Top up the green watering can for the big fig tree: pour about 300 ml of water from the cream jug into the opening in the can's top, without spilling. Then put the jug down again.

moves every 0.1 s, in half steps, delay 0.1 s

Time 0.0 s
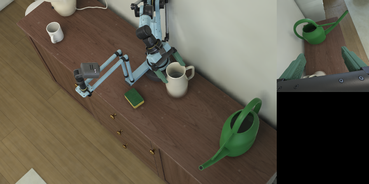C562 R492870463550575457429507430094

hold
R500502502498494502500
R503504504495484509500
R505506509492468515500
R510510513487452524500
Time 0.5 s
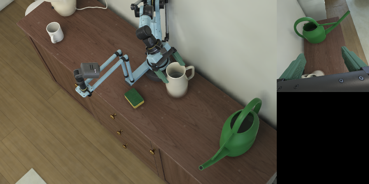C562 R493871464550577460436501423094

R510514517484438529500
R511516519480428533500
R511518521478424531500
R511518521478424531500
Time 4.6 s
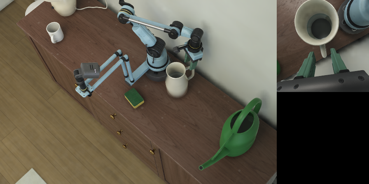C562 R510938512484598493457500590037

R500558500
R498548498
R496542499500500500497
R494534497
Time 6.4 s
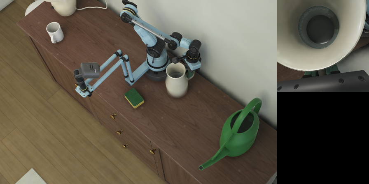C562 R508955511484598493457500590018

R500470500
R500460500
R498462498
R500460498
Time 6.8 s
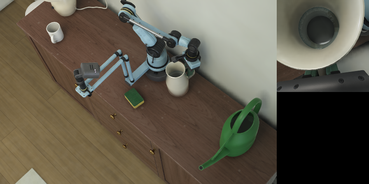C562 R508950511487599494457500590018

R500472500
hold
hold
hold
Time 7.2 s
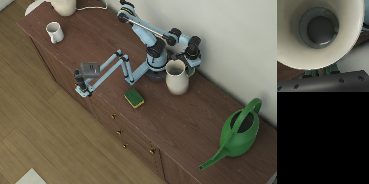C562 R509948512487599494457500590018

R498492498497500506500
R498490498495500509500
hold
hold
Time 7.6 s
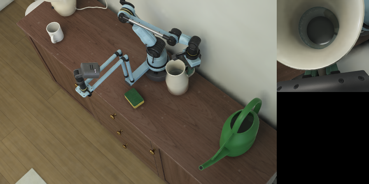C562 R508947512485599493457500590018

hold
hold
R500492498497500506500
R498492498
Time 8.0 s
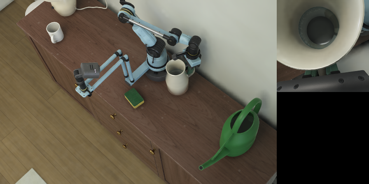C562 R508948512485599493457500590018

hold
hold
hold
R507492489
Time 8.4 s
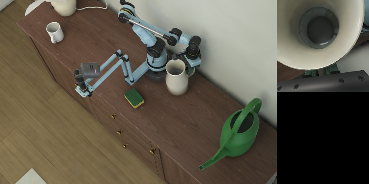C562 R508948511485599492457500590018

R515492478
R529490460
R537490446497500506500
R549490431
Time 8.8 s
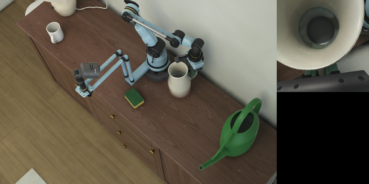C562 R514947503484598493457500590018

R555490420
R561490415
R561492415
R561494415
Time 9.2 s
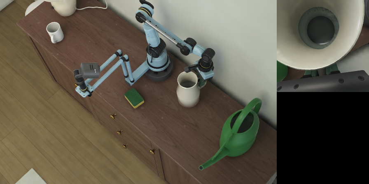C562 R524947489484598493457500590018

R559496415
R554498424
R547502433
R539508448
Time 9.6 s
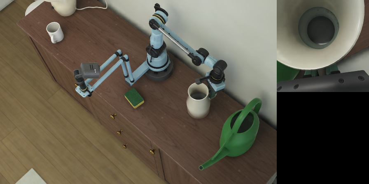C562 R535948474484598492457500590018

R527514462
R517518477
R509518489
R503514495
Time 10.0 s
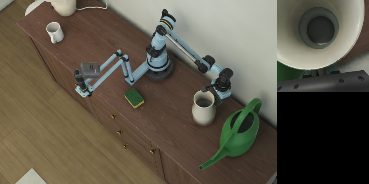C562 R539953468484598492457500590018

R500508498
R498500500
R498506500502500498527
R498504500502500498500
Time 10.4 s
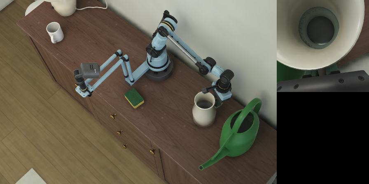C562 R540955468484598492457500590018

hold
hold
hold
hold
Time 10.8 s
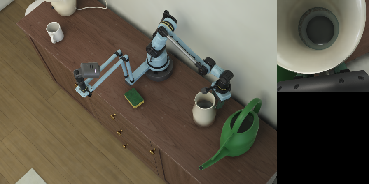C562 R539955468484598492457500590045

hold
hold
hold
hold
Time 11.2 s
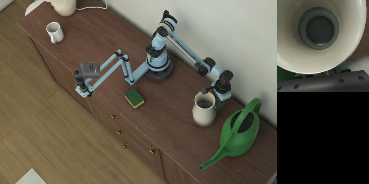C562 R539955468484598493457500590045

R502500500
hold
hold
R500500502
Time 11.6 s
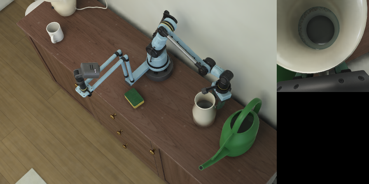C562 R540955468484598493457500590045

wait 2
R504490501504502497540
R508476501511504494540
R510458503519508489540
R514446502526512482540
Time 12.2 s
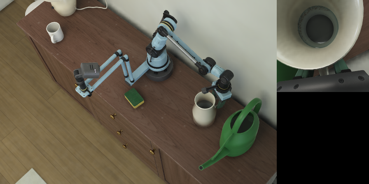C562 R541953469487599497459497591058

R515440504529512478529
R514440500531512475500
R510444499531512474500
R508446497528514470500
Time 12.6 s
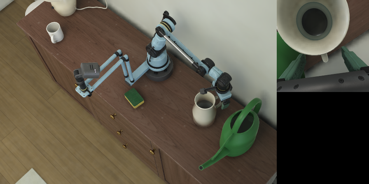C562 R543941469502599517465485592094

R504450497526514468500
R501454496524512468500
R497456492524512466500
R495458493521512465500
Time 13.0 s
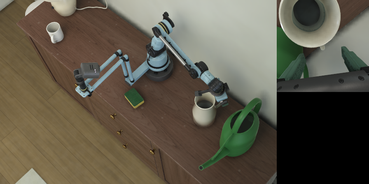C562 R544931468524591533469476592094

R491460491519512463500
R487462492517512463500
R482464488515512462500
R480466489513512462500
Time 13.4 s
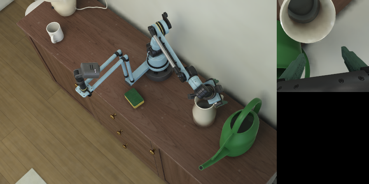C562 R542924467548578540470472591094

R476470489511512460500
R472472488509512460500
R468476488504512459500
R464478487502512459500
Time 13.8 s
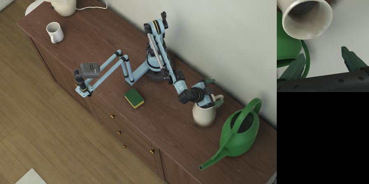C562 R537918464570559540470474592094

R460482487500512460500
R456486486500512460500
R452492487498512460500
R448500487494514460500
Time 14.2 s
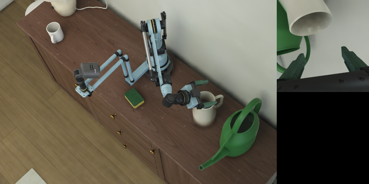C562 R529914462587537533471482594094

R444512488493514463500
R440528486491514463500
R440554488491512465500
R444578492492512469500
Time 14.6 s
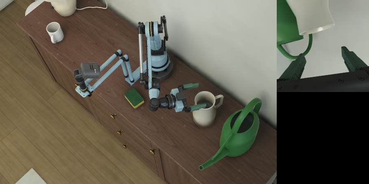C562 R518918459596514523477494597094

R463596497493508481500
R482598501497504492500
R496580503
R502556502
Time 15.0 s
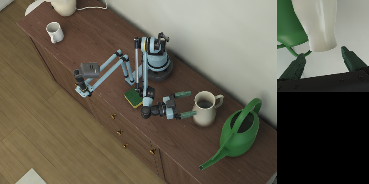C562 R511935458598503518482500598094

R504528501
hold
hold
R500500500
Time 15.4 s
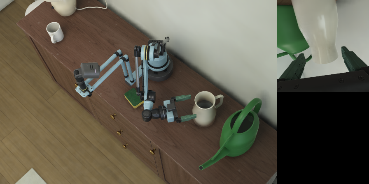C562 R512940459598504518482500598094

hold
R506500501
R519500503
R533502507
R546502510
R550502511
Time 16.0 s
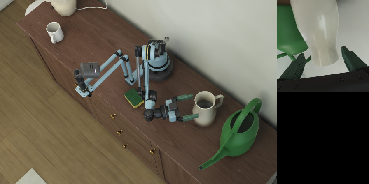C562 R516941460598504518482500598094

R548502509
R540502509
R535500507
R529500506
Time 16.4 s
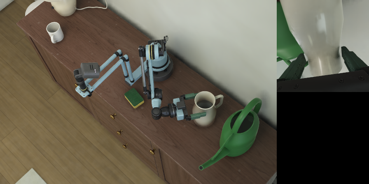C562 R525941461598504518482500598094

R525500505
R516502502
hold
R502500500
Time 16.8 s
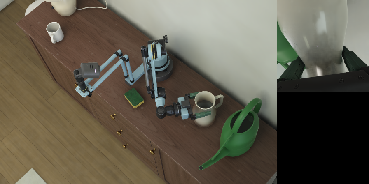C562 R529941462598504518482500598094

hold
R500500500500500500460
R500500500500500500460
R500500500500500500460
R500500500500500500460
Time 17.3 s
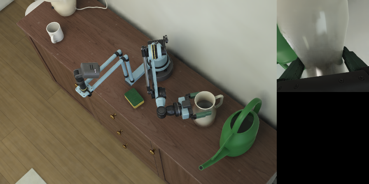C562 R529941462598504518482500598089

R500500500500500500490
R500500500500500500490
R500500500500500500490
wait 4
R500492500
R500482500
R500470500
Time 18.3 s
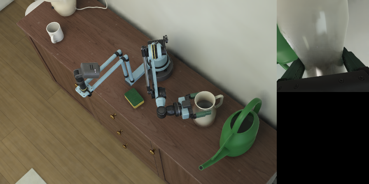C562 R529941462598505518482500598089

R500460500
R500458500
R500466500
hold
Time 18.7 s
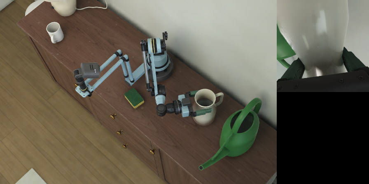C562 R529934462598505518482500598089

hold
hold
R502490498504498499500
R506484497508494501500
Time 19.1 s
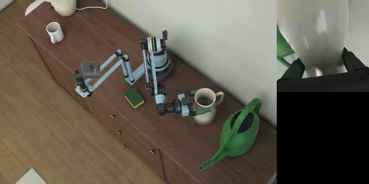C562 R529934462598505519481499598089

R511478494514492502500
R517474492521490503500
R524468485527488508500
R532464481532486512500
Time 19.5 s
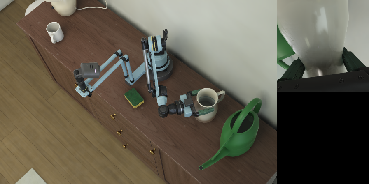C562 R532930460596506526475486596089

R535462479534486513500
R535464479534486511500
R535464477534486513500
R533464479534486515500
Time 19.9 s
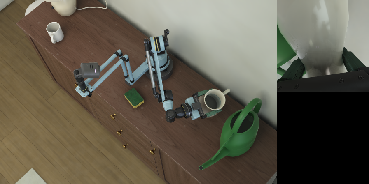C562 R539923456593508537468463587089

R534464481535486517500
R533466479535488517500
R531468479535488519500
R532470481535488521500
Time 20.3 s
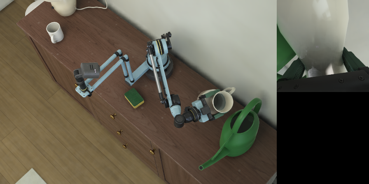C562 R546917452587510548466442574089

R530476484533488522500
R528480484531488520500
R524484483529490516500
R522488485524490515500
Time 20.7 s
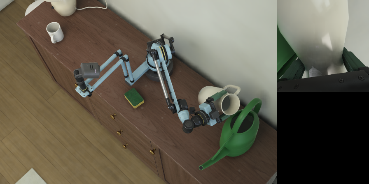C562 R551914449581511558469424558089

R517492490520494513500
R511494494516496510500
R505494495511498507500
R502496498509498505500
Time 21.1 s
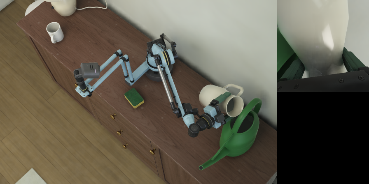C562 R554913447579511561471420552089

R500496500509500505500
hold
hold
R500496498507500505500
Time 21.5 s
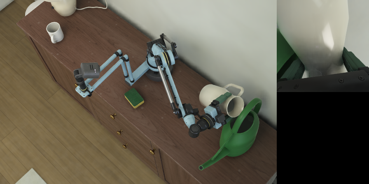C562 R554914447579511561472419551089

hold
hold
hold
hold
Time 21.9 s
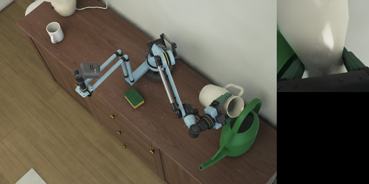C562 R554914447578512561472419551089

R498494502508500503500
hold
hold
R501498496511500509500
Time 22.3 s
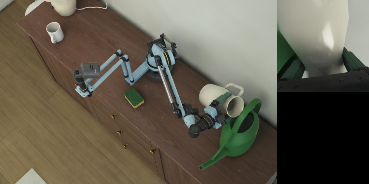C562 R554914448578511561472418550089

R503498494516500516500
R507500493523500523500
R509498493528500524500
R509498493530502526500
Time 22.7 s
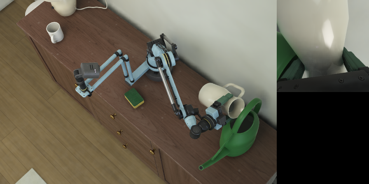C562 R555914446577513563483410540089

R505496493530502524500
R501494496525500521500
R500492498520500515500
R500492500516500510500
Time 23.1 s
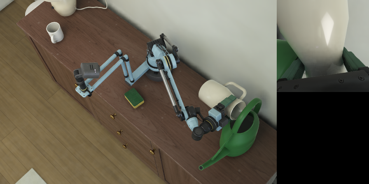C562 R555914445576514564493405529089

hold
R498496500509500505500
hold
R498494500509500507500
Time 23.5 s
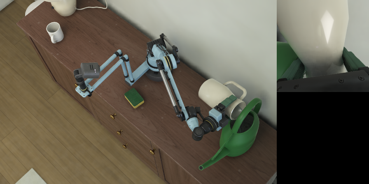C562 R555914445576514564495404527089

hold
R500494500509500505500
R500496500509500505500
hold
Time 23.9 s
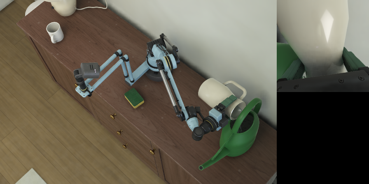C562 R555914445575514564496403525089

R498494500509500505500
hold
R498494500509500505500
hold
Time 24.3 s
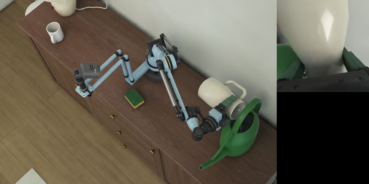C562 R555913445575513565497403523089

R500496500507500505500
R500494500507500505500
R500494500509500505500
R500494500509500505500
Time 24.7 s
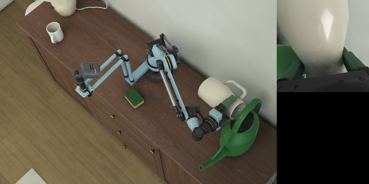C562 R555913445575513565499402522089

R500496500505500503500
R500500500493500493500
R502504500481500482500
R498506502474500475500
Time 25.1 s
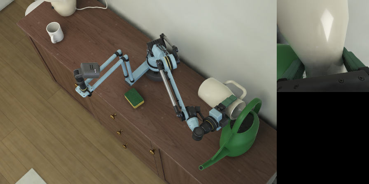C562 R555914445576514563491406532089

R495502505475500477500
R493498507479500481500
R495496505486500486500
R496496503493500491500
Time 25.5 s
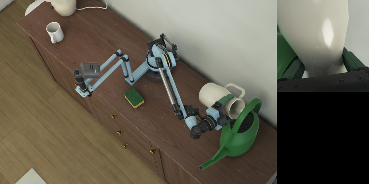C562 R554914446578513561479414546089

R498496502495500497500
R498496502498500498500
R498496502500500498500
hold
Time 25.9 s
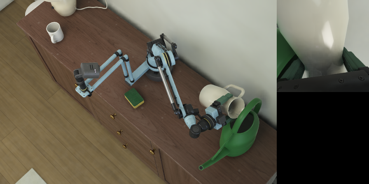C562 R554914447578513561475417550089

R498496500502500500500
R496496503500502500500
R491496505497504496500
R483498510493506493500
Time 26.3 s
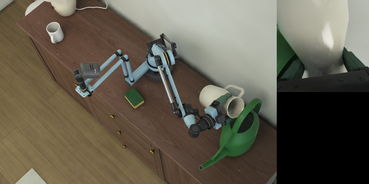C562 R553914447580513559474420553089

R478502513488508489500
R472508518484510486500
R469516521480512485500
R465524523475512483500
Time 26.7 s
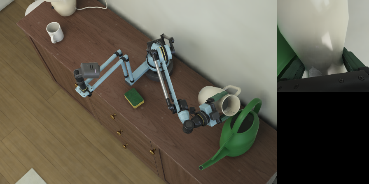C562 R549917450585512552470430565089

R463528523473514482500
R463530523473514482500
R461532524473514484500
R461534524472512486500
